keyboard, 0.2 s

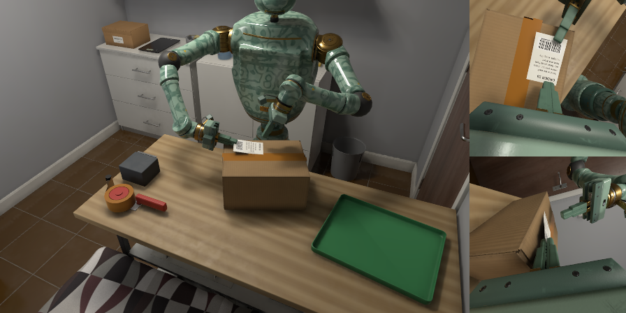R -21 736 1085, 94 17 -29, 16 -98 -6, 0. L 99 697 1076, -42 91 2, 3 -1 100, 0. Base. Camera 919, -1 60 80, 100 2 0

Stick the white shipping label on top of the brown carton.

L> a10 f14
